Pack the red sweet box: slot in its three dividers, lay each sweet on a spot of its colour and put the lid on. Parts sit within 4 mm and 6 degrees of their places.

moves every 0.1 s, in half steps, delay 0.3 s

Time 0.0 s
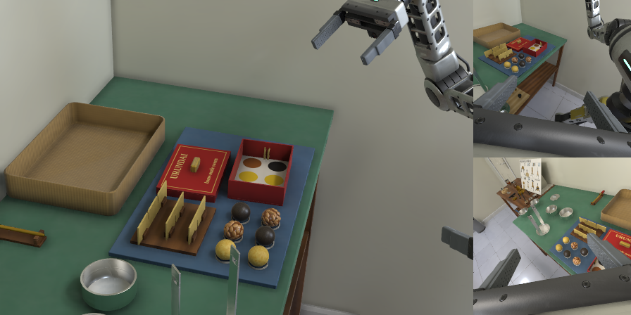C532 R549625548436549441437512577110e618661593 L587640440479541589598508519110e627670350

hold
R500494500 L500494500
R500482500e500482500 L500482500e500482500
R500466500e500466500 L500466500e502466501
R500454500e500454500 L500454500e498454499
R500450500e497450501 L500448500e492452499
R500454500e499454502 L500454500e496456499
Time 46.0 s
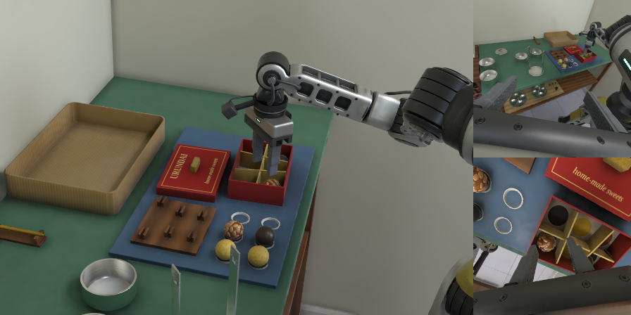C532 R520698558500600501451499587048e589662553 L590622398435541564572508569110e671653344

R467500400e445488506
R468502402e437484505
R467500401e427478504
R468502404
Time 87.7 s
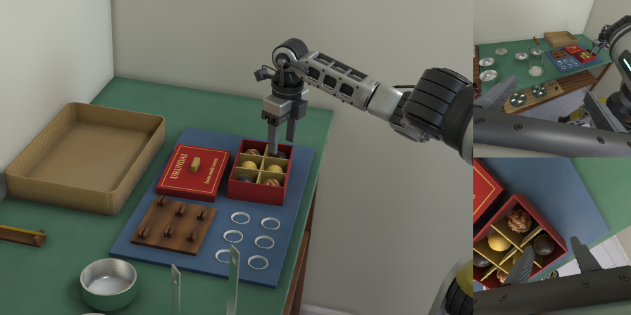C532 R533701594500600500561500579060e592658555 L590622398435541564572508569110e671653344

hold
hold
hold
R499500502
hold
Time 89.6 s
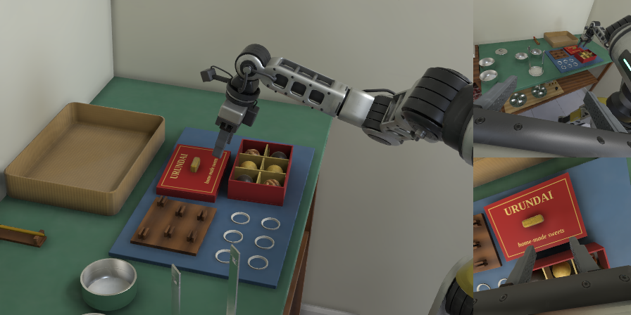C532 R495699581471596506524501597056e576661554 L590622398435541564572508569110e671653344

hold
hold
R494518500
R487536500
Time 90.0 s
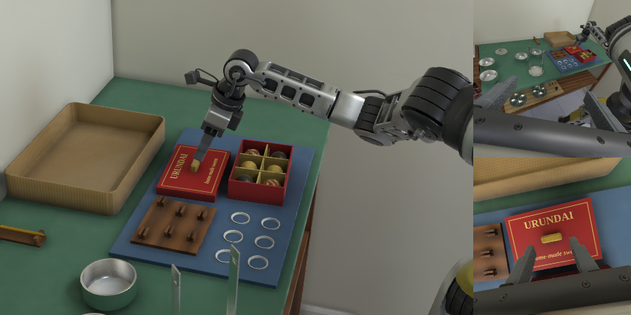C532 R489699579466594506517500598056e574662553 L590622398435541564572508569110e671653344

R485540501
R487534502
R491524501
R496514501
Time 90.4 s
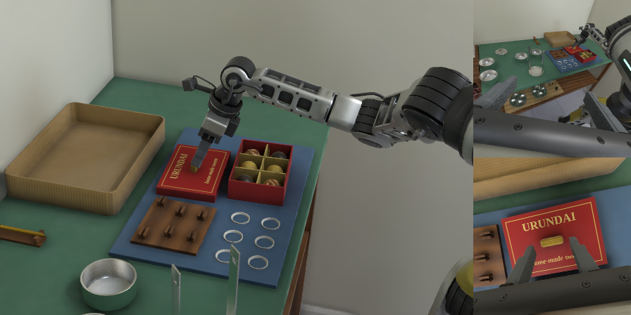C532 R486705579466594506517500598056e573663552 L590622398435541564572508569110e671653344

hold
hold
R502500501500500500481
hold
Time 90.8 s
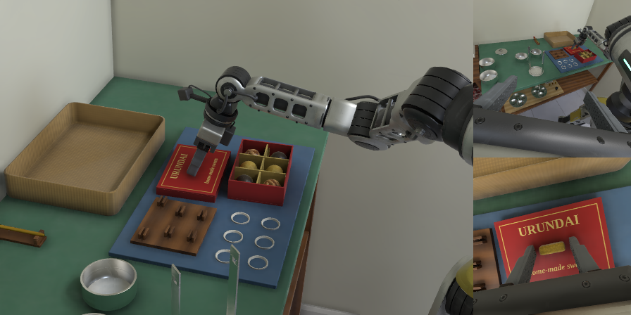C532 R485709579466594506517500598056e571663552 L590622398435541564572508569110e671653344

R500500500
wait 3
R500480500
R500460500e494492504
R500442500e493488508
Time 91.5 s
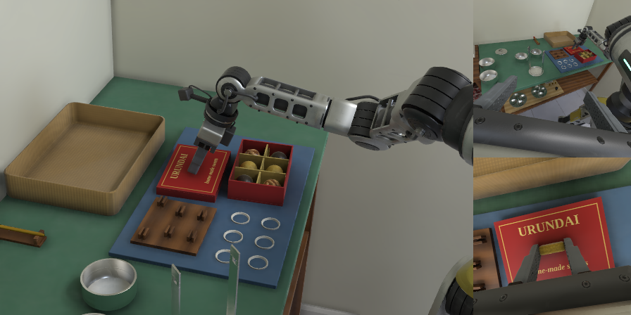C532 R485709579466594506517500598040e572663552 L590622398435541564572508569110e671653344

R504434499
R532444499
R562462498
R588482497
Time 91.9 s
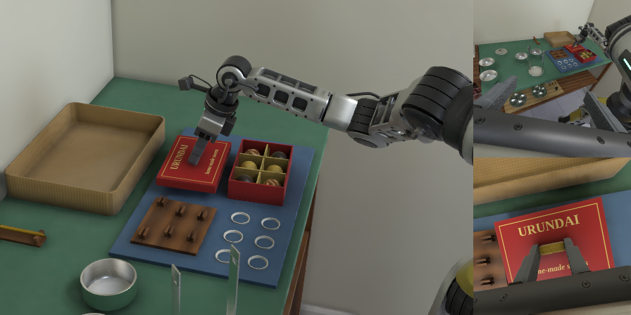C532 R485699579466594506518500598040e571661553 L590622398435541564572508569110e671653344

R601494497
R605500496e590518478
R601504497e584516472
R577512497e564512474
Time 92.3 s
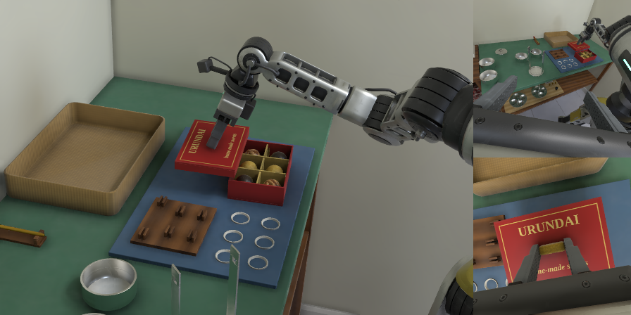C532 R498692578466594506518500598040e582662554 L590622398435541564572508569110e671653344

R549520498
R522516499
hold
hold
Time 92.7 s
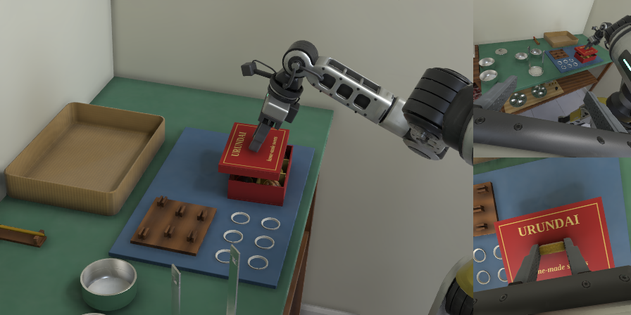C532 R520693577466594506518500598040e602666547 L590622398435541564572508569110e671653344

R500500500
hold
R500504500500498500500
R500508500
R500512500
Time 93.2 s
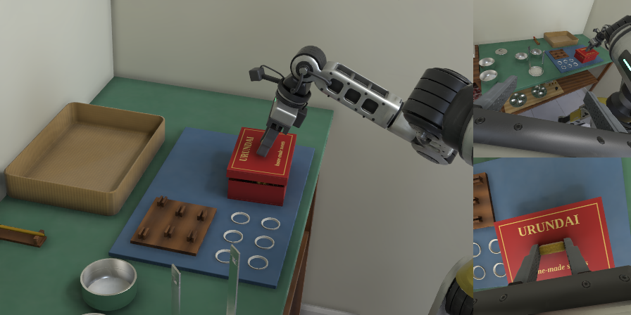C532 R521695577466594506517500598040e603666546 L590622398435541564572508569110e671653344

R500514500
R500514500
R500516500
R500518500
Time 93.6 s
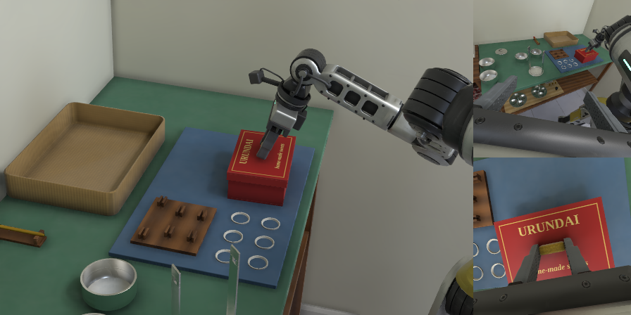C532 R521697577466594506517500599040e603666546 L590622398435541564572508569110e671653344

R500518500
R500510500
hold
hold
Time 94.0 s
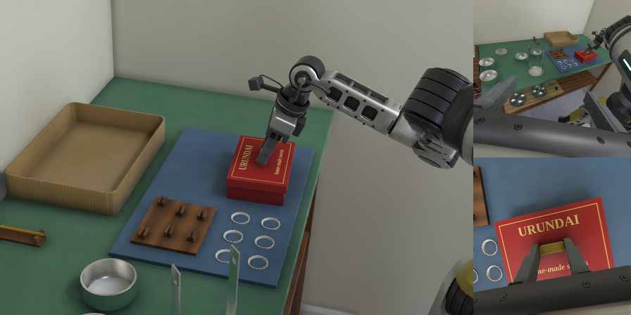C532 R521701577466594506517500599040e603668545 L590622398435541564572508569110e671653344

R500504500500500500504
hold
hold
hold
R504486499500500500508
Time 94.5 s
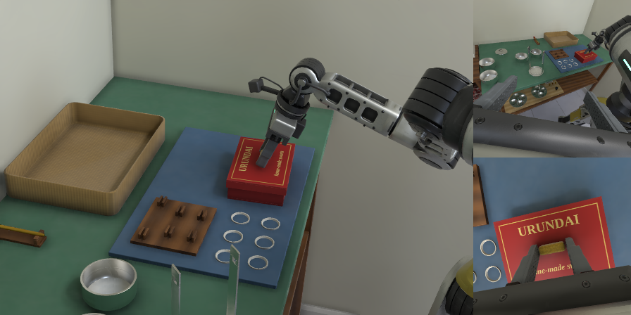C532 R521701577466594506517500599044e603668544 L590622398435541564572508569110e671653344

R513460498
R525434496
R532416494e514476513
R529418495e510476514
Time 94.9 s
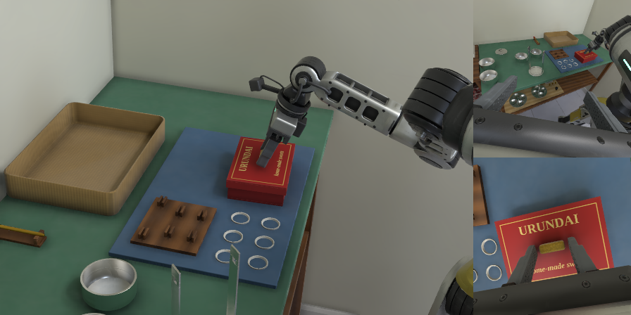C532 R523697577466594506517500599052e604666545 L590622398435541564572508569110e671653344

R523432495e506476513
R516456497
R506482500
hold
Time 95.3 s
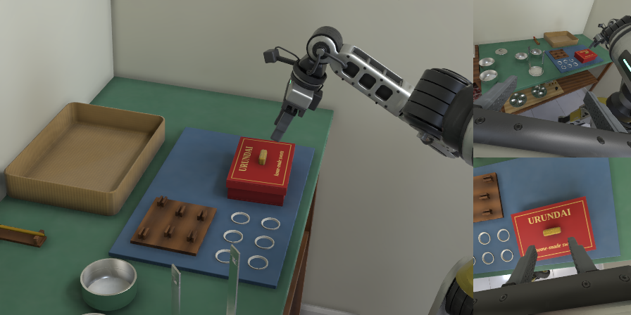C532 R528682576466594506517500599052e607662547 L590622398435541564572508569110e671653344

hold
hold
hold
hold
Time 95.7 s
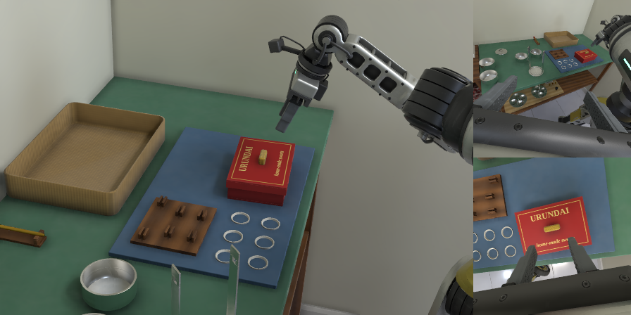C532 R530678576466594506517500599052e607660548 L590622398435541564572508569110e671653344

hold
hold
hold
hold
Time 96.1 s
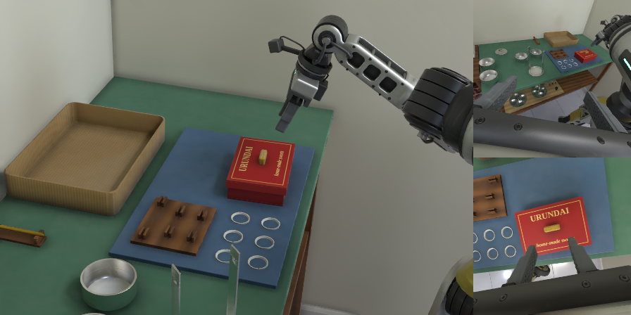C532 R530678576466594506517500599052e607660548 L590622398435541564572508569110e671653344

hold
hold
hold
hold
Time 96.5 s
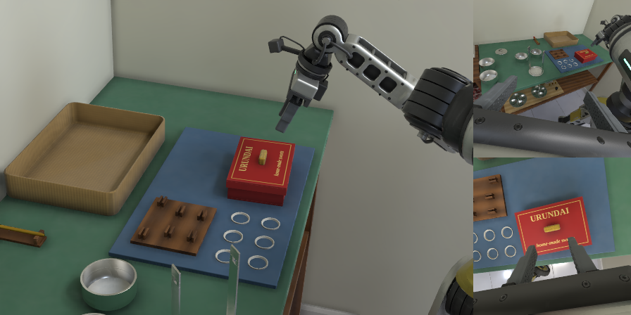C532 R530678576466594506517500599052e607660548 L590622398435541564572508569110e671653344

done
